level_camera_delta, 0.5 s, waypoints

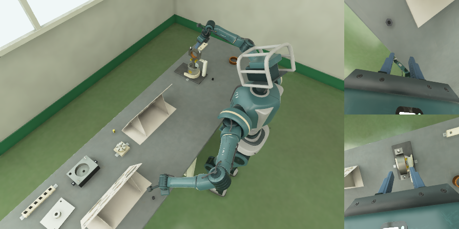R 194 1080 1454, -30 93 22, 61 1 80, 44. L -60 1328 427, -4 98 21, -9 -21 97, 40. Base. Camera 1409, -1 81 59, 100 1 0

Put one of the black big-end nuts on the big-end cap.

R500501500 L433516453478488496500 B500500500
